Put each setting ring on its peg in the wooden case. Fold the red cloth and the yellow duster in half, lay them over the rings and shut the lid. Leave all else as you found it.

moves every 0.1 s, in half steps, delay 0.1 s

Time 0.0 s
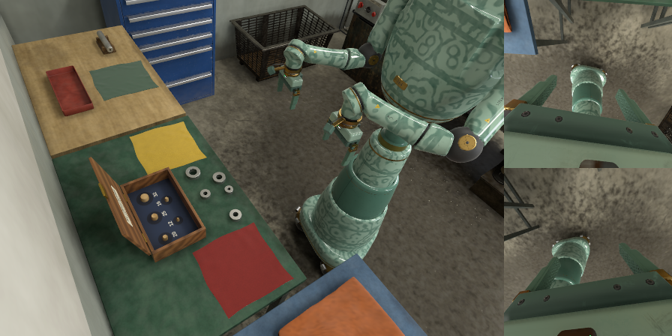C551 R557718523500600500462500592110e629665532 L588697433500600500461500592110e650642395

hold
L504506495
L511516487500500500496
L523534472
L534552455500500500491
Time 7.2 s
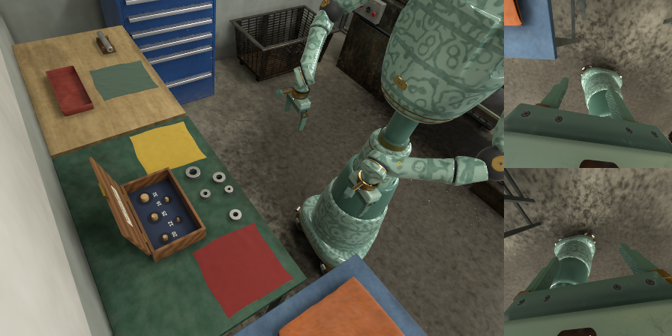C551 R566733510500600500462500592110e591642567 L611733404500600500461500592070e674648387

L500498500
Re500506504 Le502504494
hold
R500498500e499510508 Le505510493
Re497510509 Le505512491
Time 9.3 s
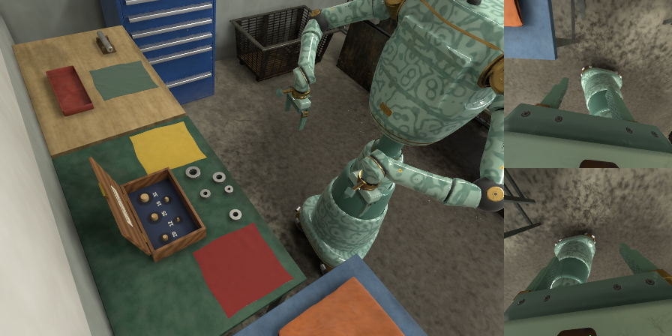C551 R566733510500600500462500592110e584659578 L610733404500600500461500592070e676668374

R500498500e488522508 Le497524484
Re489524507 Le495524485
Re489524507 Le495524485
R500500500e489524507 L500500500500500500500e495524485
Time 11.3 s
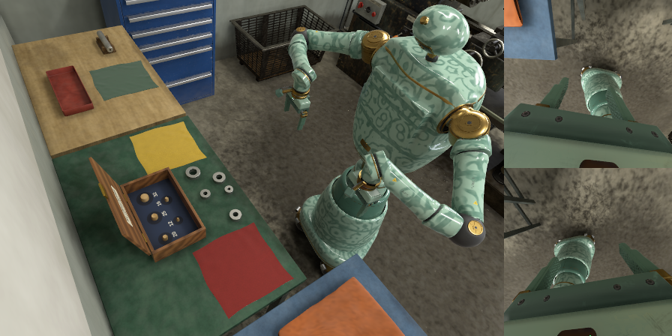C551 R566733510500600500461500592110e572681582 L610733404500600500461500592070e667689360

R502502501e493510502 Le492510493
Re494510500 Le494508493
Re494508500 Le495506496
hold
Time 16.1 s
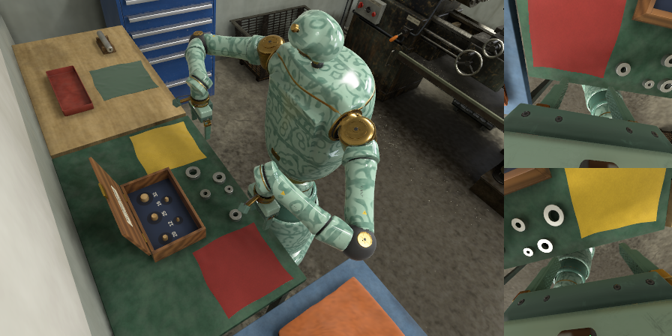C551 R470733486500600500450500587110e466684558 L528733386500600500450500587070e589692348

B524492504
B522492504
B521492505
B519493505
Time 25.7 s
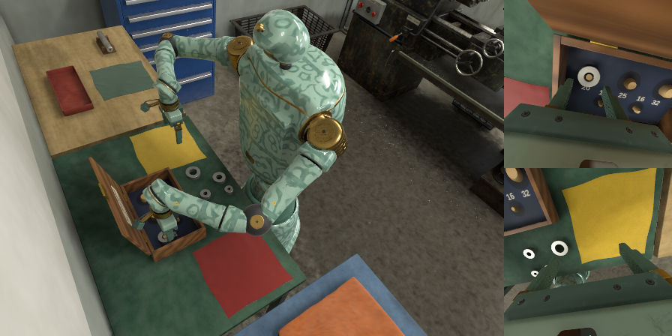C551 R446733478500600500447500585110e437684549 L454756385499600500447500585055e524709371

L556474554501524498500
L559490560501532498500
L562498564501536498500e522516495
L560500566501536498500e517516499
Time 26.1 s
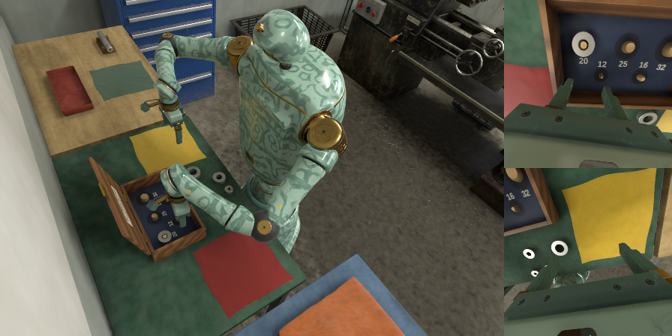C551 R446733478500600500447500585110e437684549 L465752396499600500465500594055e530709366

L560502566501536498500e514514500
L560504566501538498500e511512502
L560506566501538498500e508514505
L560510566501536498500e508518510
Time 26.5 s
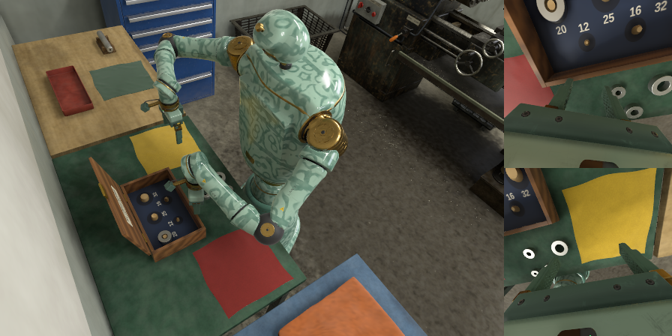C551 R446733478500600500447500585110e437684549 L477752410499600500491500600055e533712366

L562514564501536498500e506520513
L562514564501536498500e504522517
L560514566501536498500e501522522
L559514565500536500500e499522525
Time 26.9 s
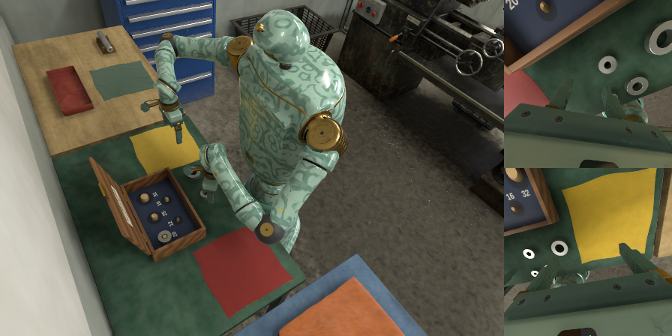C551 R446733478500600500447500585110e437684549 L490755424499600500517500598055e535716369

L558514562500534500500e499522525
L554514557501532498500e496520526
L539510543501524498500e496516521
L525506527500516500500
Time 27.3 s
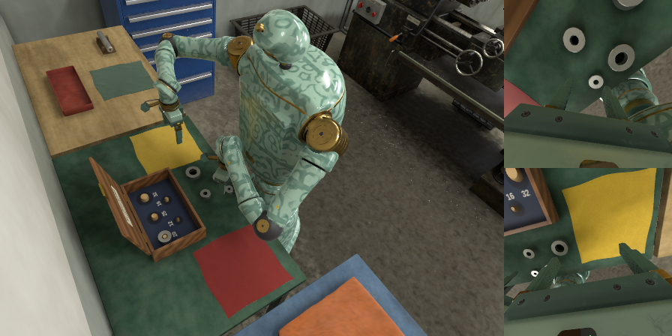C551 R446733478500600500447500585110e437684549 L502759436500600500541500591055e535721374

L513502513500508500500
hold
hold
hold
L502510501
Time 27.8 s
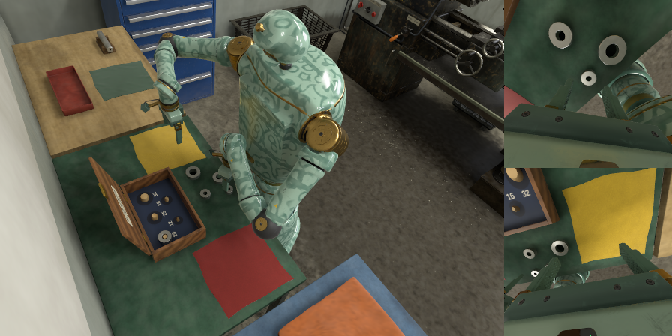C551 R446733478500600500447500585110e437684549 L504759439500600500546500589055e534722376

L501522503
L499538502
L499546502e537536520
L502542501500500500500e535532519
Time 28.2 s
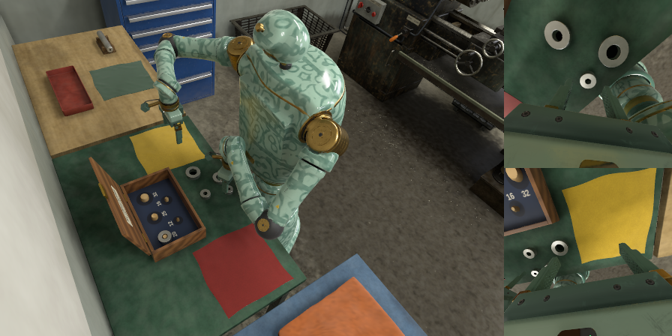C551 R446733478500600500447500585110e437684549 L504765439500600500546500589055e539728379

L502530501e525520513
L502514501500500500500e513508506
Le503504502
hold
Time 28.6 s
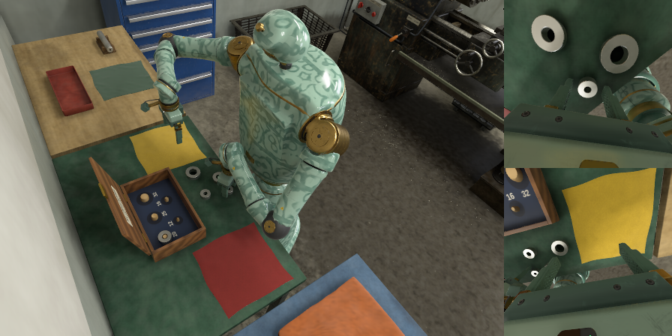C551 R446733478500600500447500585110e437684549 L504771439501600500546500589055e543730380

L500500500500500500470
hold
hold
hold
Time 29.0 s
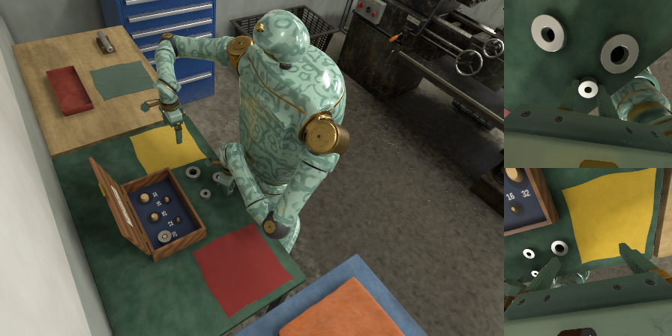C551 R446733478500600500447500585110e437684549 L504771439501600500546500589033e543730380

L500496500
L500486500
L497472498500498500500
L485456486500492500500
L469442474500486500500
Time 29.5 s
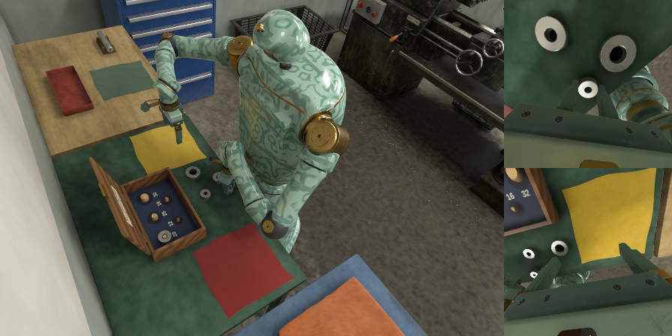C551 R446733478500600500447500585110e437684549 L503767439501600500545500589033e539727378

L453438459500476500500e461446469
L442442450500470500500e466446467
L438452448500466500500e475454473
L439464450500464500500e479462480
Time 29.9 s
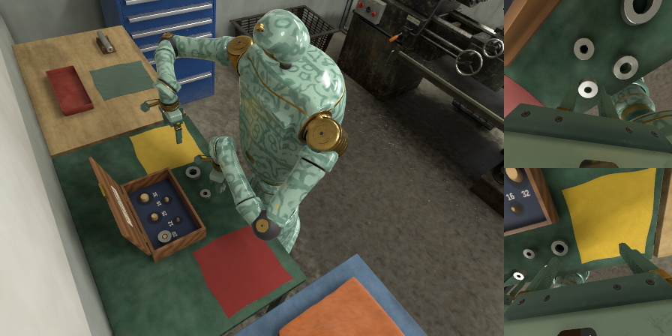C551 R446733478500600500447500585110e437684549 L494755431500600500530500595033e533718372

L444480454500464500500e489474488
L449492457500464500500e493486493
L453498459499464502500e495492497
L453498462499464502500e494492499
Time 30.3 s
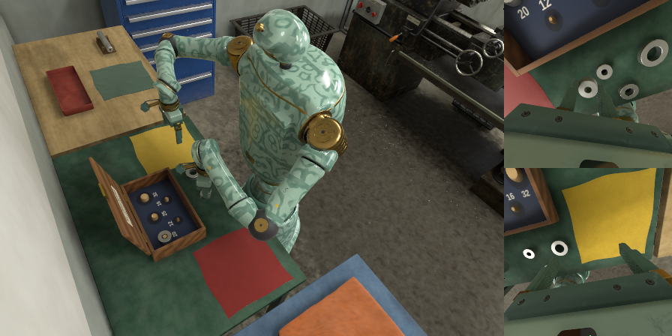C551 R446733478500600500447500585110e437684549 L482751421501600501504499600033e530712369

L452498461499464502500
L452498461500464500500
L454500460500464500500
L453498462499462502500
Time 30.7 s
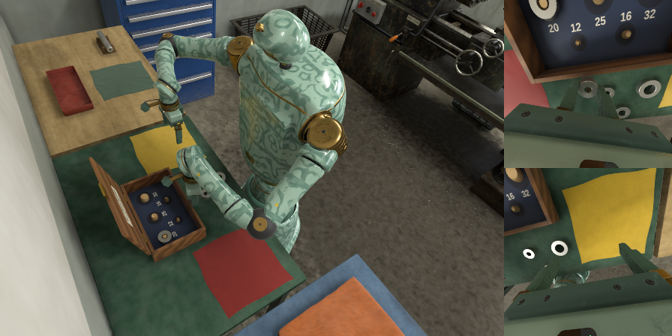C551 R446733478500600500447500585110e437684549 L472751412501600501477499597033e528710369

L455498463499464502500e488494509
L458498465499468502500e486496510
L467500473499476502500
L480500483499484502500
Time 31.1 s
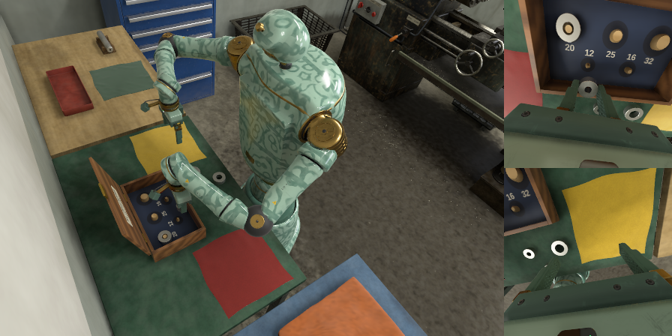C551 R446733478500600500447500585110e437684549 L461751403501600501450500587033e524708371

L491498492
hold
hold
hold
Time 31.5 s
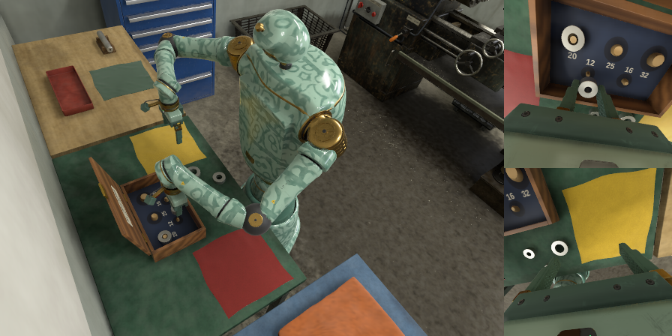C551 R446733478500600500447500585110e437684549 L459751402500600501446500584033e524707371

L502508501
L502522501
L502538501
L502550501
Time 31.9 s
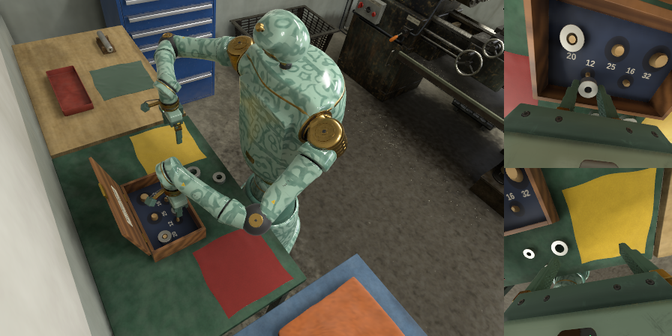C551 R446733478500600500447500585110e437684549 L459755402500600501446500584033e525710372

L502548501
L502540501
L500530500
L500524500
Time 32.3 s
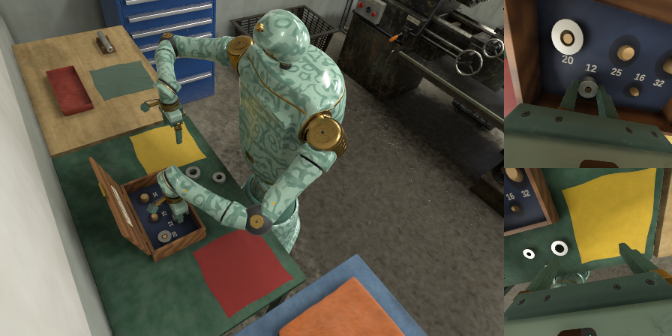C551 R446733478500600500447500585110e437684549 L459764402500600501446500584033e526714374

L500516500
L500508500
L500502500
hold
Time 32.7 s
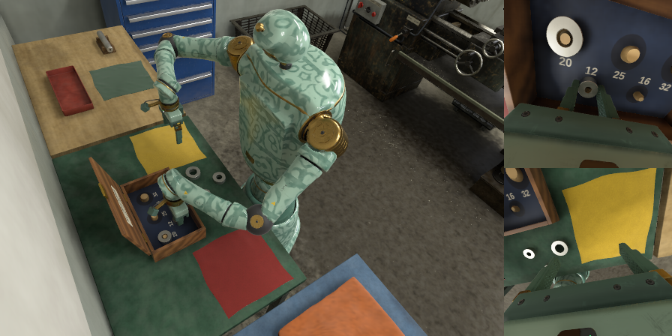C551 R446733478500600500447500585110e437684549 L459767402500600500446500584033e527716376

hold
L500498500500500500510
L500496500500500500509
L502484501
R503502499 L504470500
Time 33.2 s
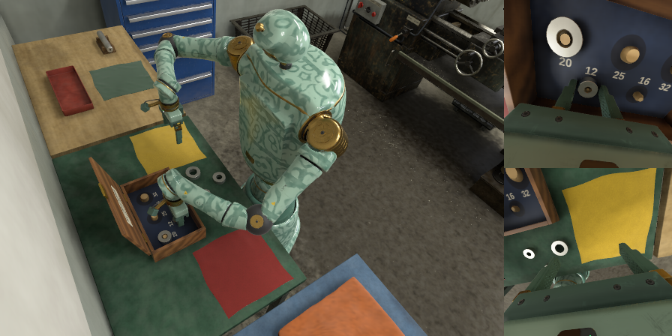C551 R446733478500600500447500585110e437684549 L459767402500600501446500584042e527715375

R510512495 L512448503
R520526487500500500492 L520434505500502500500e501476475
R536548475 L535442496500510500500e516482467
R549566467500500500482 L548460483502520501500
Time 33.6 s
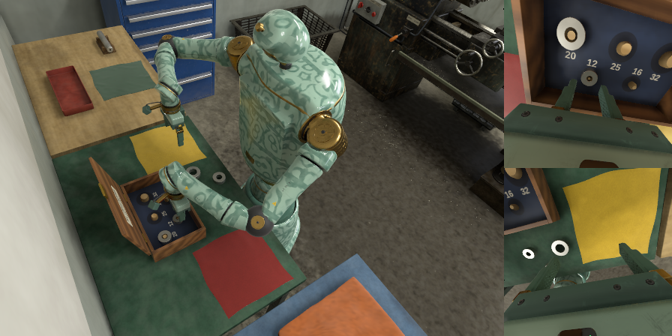C551 R449738476500600500447500585102e437688546 L462755402499600500448499585042e528711370

R552570462500494500500 L556480467501530503500
R549564460497488501492 L560494453501536503500
R540550461497478501500 L560500445502538504500
R533536462500470500500 L560502445502538504500e577512468
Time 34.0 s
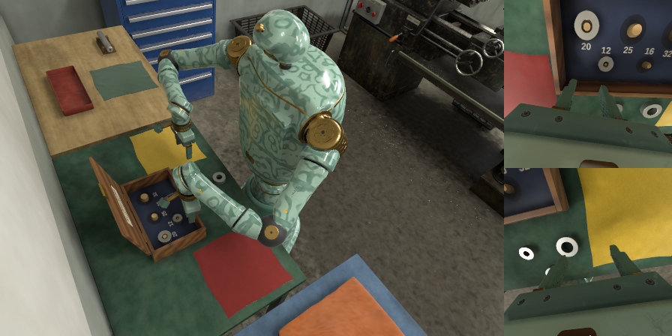C551 R459752468500600500442500581078e438699535 L474752394497600501468498595042e541711360

R526526462500466500500 L559504447501538503500e577512475
R524522465497466501500 L559504447501538503500
R519514474497474501500 L559502447500538504500
R512508481500482500500 L560502445500538504500
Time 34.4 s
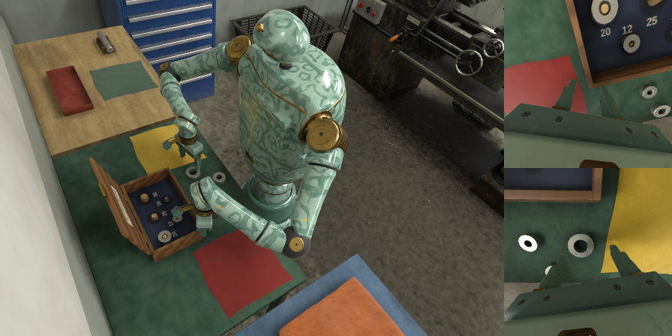C551 R465758460500600500424500565078e439704527 L487752383494600503496496600042e558712355

R505504492 L559504447502538504500
L559504447502538504500e577494489
L559502447500538504500e577492494
L559502447500538504500
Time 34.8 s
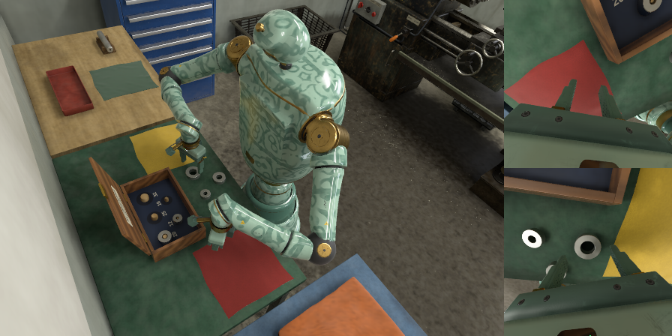C551 R465759458500600500421500561078e439705525 L498753373492600506521496598042e571711353

L559502447502538504500
L559502447502538504503
L557502446500538504500
R502500501 L559502447500538504500
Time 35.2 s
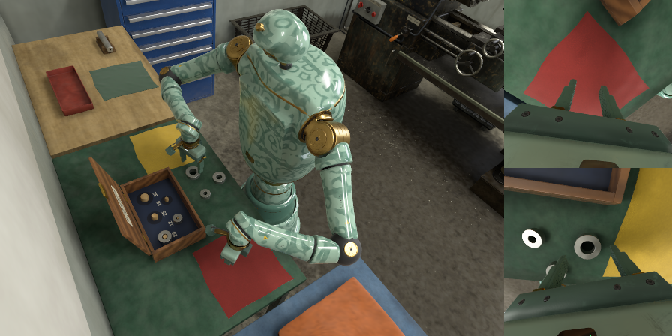C551 R465759458500600500421500561078e439705526 L510753361491599509548496588045e587706351

L559502447500540504500e560466502
L559502447501540506500
L558504449501538506500
L553502453501534503500
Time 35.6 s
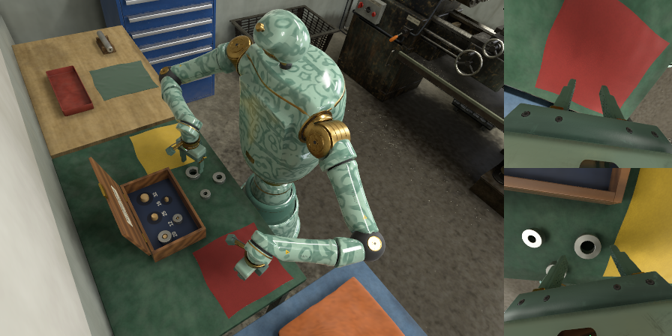C551 R466759458500600500421500561078e440705526 L524754348490599513573499568045e603696351

L541502464501526503500
L526500476501516503500
L515500488499508502500
hold
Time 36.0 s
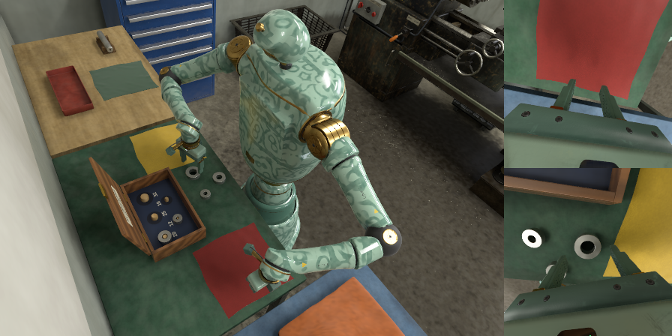C551 R466759458500600500421500561078e439705526 L531754342490598515583500555045e607691351

hold
hold
R500510500
R502522501
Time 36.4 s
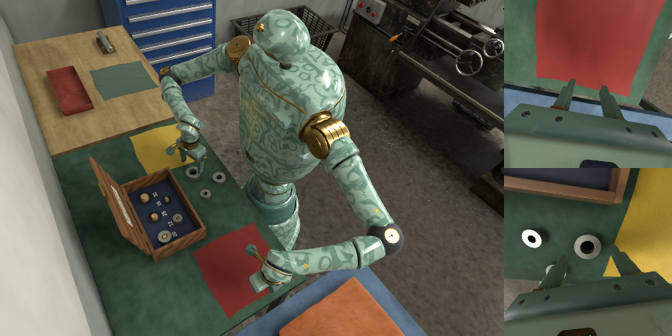C551 R465759458500600500421500561078e439705526 L532754341490598515584500554045e607690351

R502538501
R502548501e523536509
R503544502499498502500e521532508
R503530502
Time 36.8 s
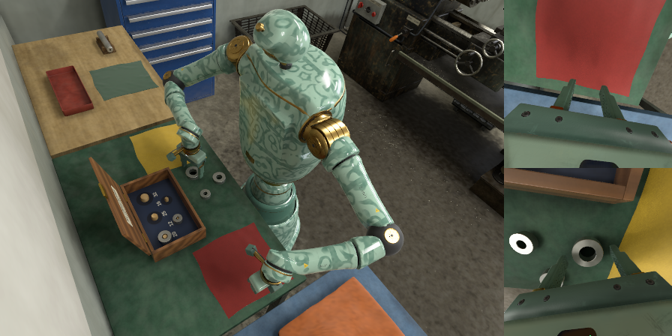C551 R466768458500600501421500561078e442710527 L532755342490598515584500554045e607690351

R500514500
R500504500
hold
R502498501498500499470
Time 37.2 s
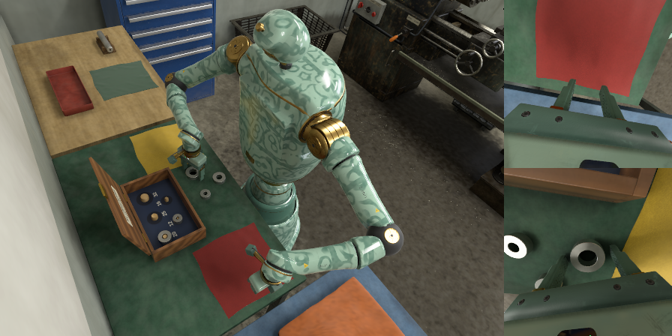C551 R466771458500600500420500560078e444713527 L532755342490598515584500554045e607690351

hold
hold
hold
R500498500
R500488500
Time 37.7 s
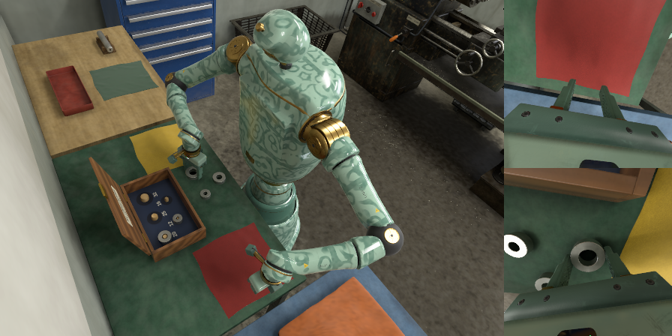C551 R466771459500600500420500560058e444713528 L532755342490598515584500554045e607690351

R499472497
R493448493500496500500
R484428488502490501500
R472422478502484501500
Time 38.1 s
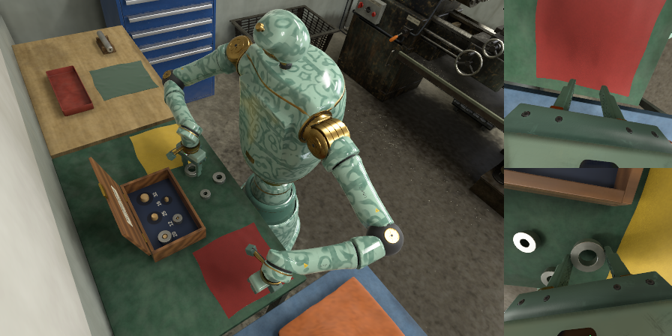C551 R465763458500600499419500559058e442709527 L532754342490598515584500554045e607690351

R460432466500482500500
R447454453500480500500
R433476444500480500500e496492460
R427490439500480500500
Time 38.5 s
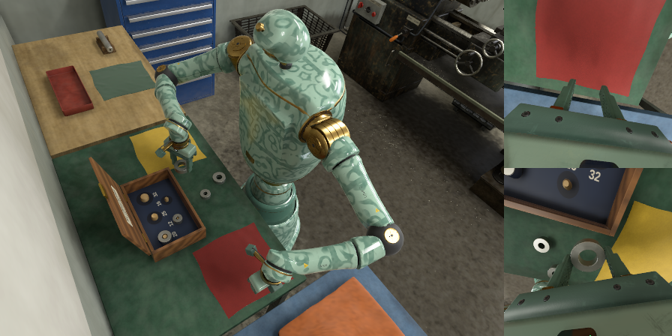C551 R453751448500600500411500545058e437700518 L532754342490598515584500554045e607690351

R424496436499480502500
R423498434499480502500
R423498434497480501500
R426498438499480502500
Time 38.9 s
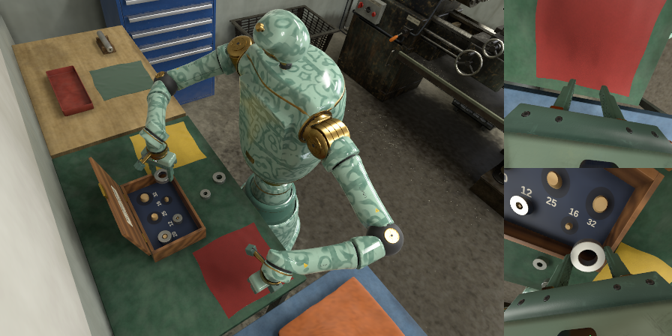C551 R439751435501600501406501533058e438700509 L532754342490598514584500555045e607690351

R432498443499482502500
R449498457498488503500
R466498472498492503500
R482498487
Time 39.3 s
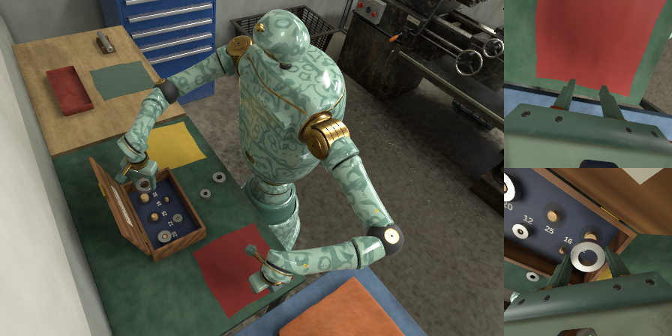C551 R426751425501600500403501522058e441699496 L532755341490598515584500554045e607690351

hold
hold
hold
R501508503
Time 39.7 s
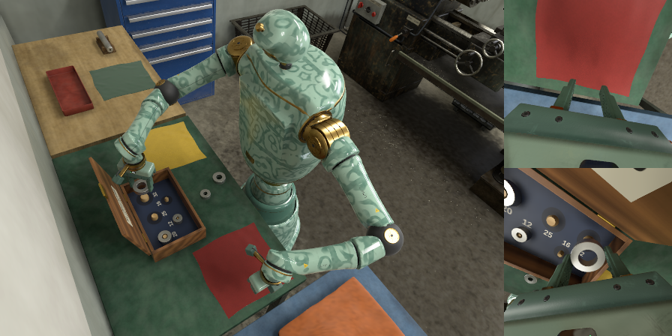C551 R425751423500600500402500521058e441698494 L532755342490598515584500554045e607690351

R499522502
R499538502
R500548500
R502548501
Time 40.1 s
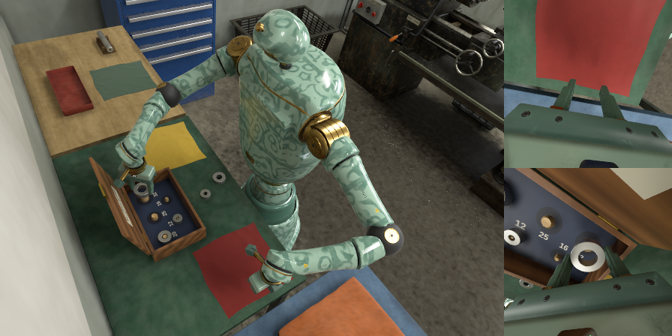C551 R424759424500600500402500521058e443702493 L532755342490598515584500555045e607690351

R501540503
R501530503
R500522500
R500514500
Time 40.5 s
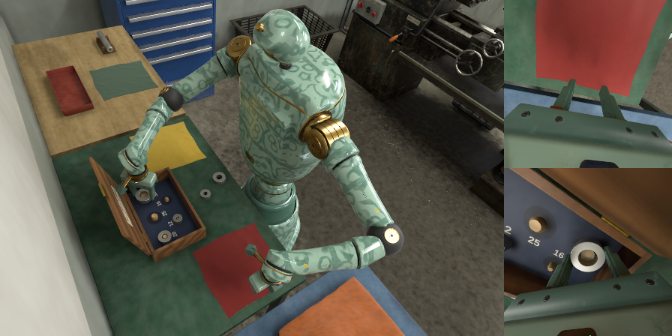C551 R424766424500600500402500521058e445705493 L532755342490598515584500554045e607690351

R502508501
R502502501
hold
hold
R500500500500500500510
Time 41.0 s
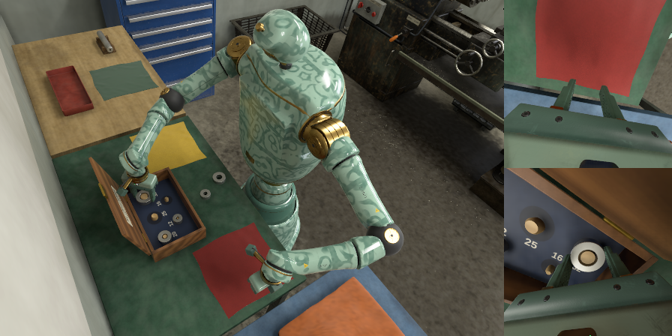C551 R424767424500600500402500521058e446706493 L532755341490598515584500554045e607690351

R500496500500500500509
R500484500
R503470502
R511450509
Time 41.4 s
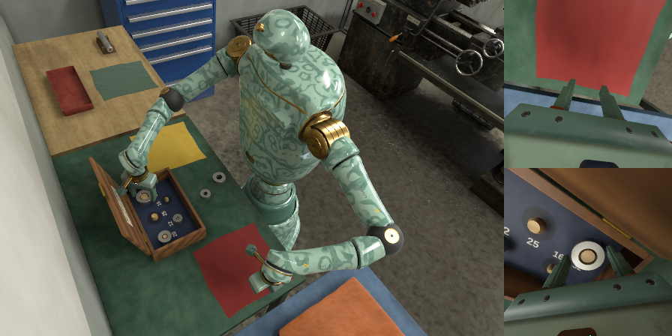C551 R425764424500600500402500521067e445705493 L532755341490598515584500555045e607690351

R522434514
R544438525
R571456534501502498500
R589476543501504498500
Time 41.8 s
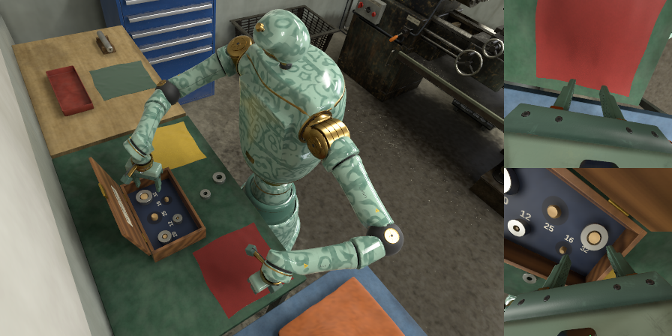C551 R432753427499600499402500521067e441702498 L532755341490598515584500555045e607690351

R599490545501504498503e494510541
R604500545501504498500
R604504545501504498503
R604508545501504498500
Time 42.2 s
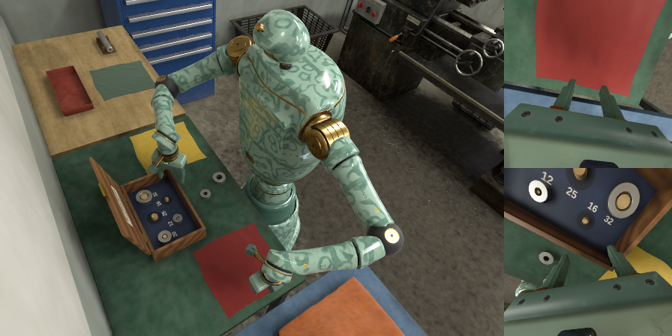C551 R455752438499600499403500525072e439703508 L532755341490598515584500555045e607690351

R604514545501504498500e507514511
R604518545501504498500e511520505
R604520545502504497500e513522498
R597520544502504497500e512522491
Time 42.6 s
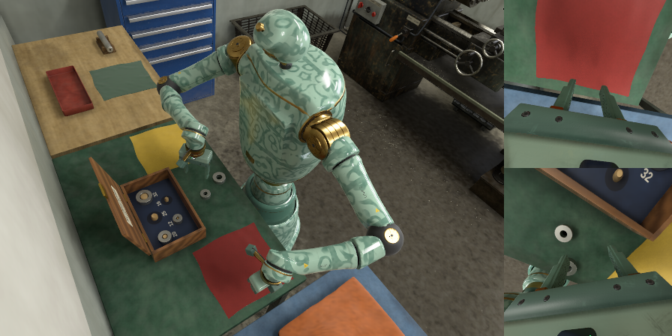C551 R477755447500600499404500528072e441707510 L532755342490598515584500554045e607690351

R591518540501504498500e516522486
R571512530e514518485
R547508520
R523504509
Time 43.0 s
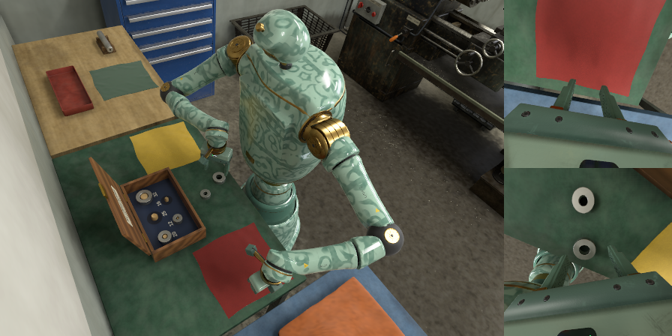C551 R491758453500600499404500530072e443710508 L532754342490598515584500554045e607690351

hold
hold
R501512503
R501526503
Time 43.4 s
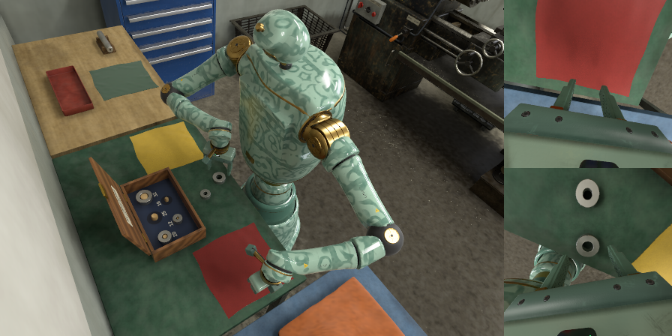C551 R493759454500600500404500529072e444711508 L532754342490598515584500554045e607690351

R502542501500502500500
R502550501
R502544501
R500532500500500500500
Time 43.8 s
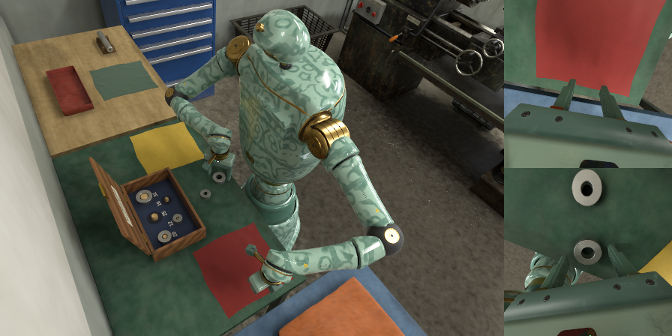C551 R493769454500600500405500530072e448717511 L532755342490598515584500555045e607690351

R500516500
hold
hold
R502500501500500500470
hold
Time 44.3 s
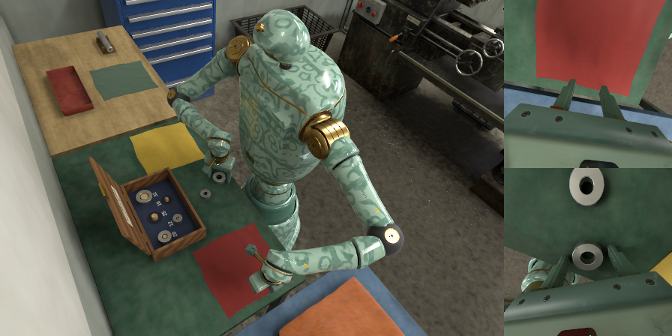C551 R493771454500600500405500530072e449718511 L532754342490598515584500554045e607690351

hold
R500498500
R500496500
R498486499
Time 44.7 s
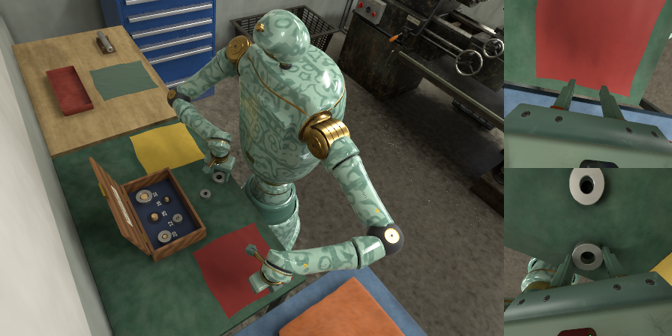C551 R493771454500600500405500530051e449718511 L532755342490598515584500554045e607690351

R496472495500502500500e493488493
R485454486500506500500e484476483
R469440474500508500500
R452438456500514500500
